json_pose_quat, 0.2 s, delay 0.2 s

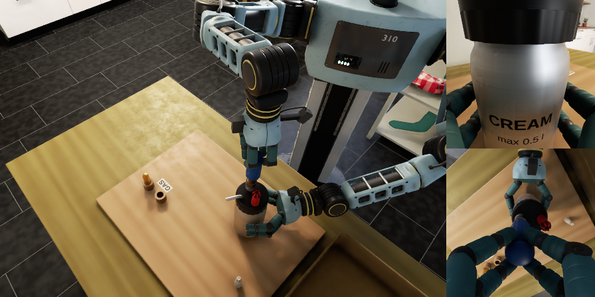R 536 -202 296, -1 -1 -100, 89 46 -1, 5, tips 19 -11 130, 19 10 130, -19 9 130, -19 -11 130. L 553 -198 78, 42 -90 -10, -91 -42 0, 70, tips 19 42 131, 19 -44 131, -19 -45 131, -19 43 131. Base. Camera 913 -150 793, -59 -19 -78, -31 95 0
{"right": {"position": [0.536, -0.202, 0.296], "rotation": [0.000, -0.521, -0.854, 0.007], "gripper": 0.005, "thumb": [0.019, -0.011, 0.130], "index": [0.019, 0.010, 0.130], "middle": [-0.019, 0.009, 0.130], "ring": [-0.019, -0.011, 0.130]}, "left": {"position": [0.553, -0.198, 0.078], "rotation": [0.360, 0.627, -0.397, 0.565], "gripper": 0.070, "thumb": [0.019, 0.042, 0.131], "index": [0.019, -0.044, 0.131], "middle": [-0.019, -0.045, 0.131], "ring": [-0.019, 0.043, 0.131]}, "base": [0.000, 0.000, 0.000]}

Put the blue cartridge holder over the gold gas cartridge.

{"right": {"position": [0.537, -0.202, 0.283], "rotation": [0.001, -0.521, -0.854, 0.007], "gripper": 0.000, "thumb": [0.019, -0.005, 0.127], "index": [0.019, -0.003, 0.124], "middle": [-0.019, -0.004, 0.124], "ring": [-0.019, 0.004, 0.123]}, "left": {"rotation": [0.361, 0.628, -0.396, 0.564], "gripper": 0.055, "thumb": [0.019, 0.014, 0.127], "index": [0.018, 0.000, 0.120], "middle": [-0.020, -0.002, 0.121], "ring": [-0.020, 0.000, 0.120]}}
